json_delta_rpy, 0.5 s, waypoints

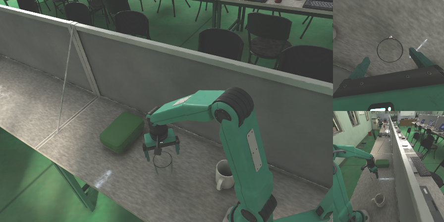R 320 225 122, 0 0 -100, 0 100 0, 110. Camera -275 258 929, 72 -9 -69, -21 -97 -9

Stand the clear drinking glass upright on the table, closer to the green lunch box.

{"arm": {"position": {"x": -1.6, "y": 4.9, "z": -73.4}, "rotation": {"roll": -0.1, "pitch": 0.0, "yaw": 0.0}}}
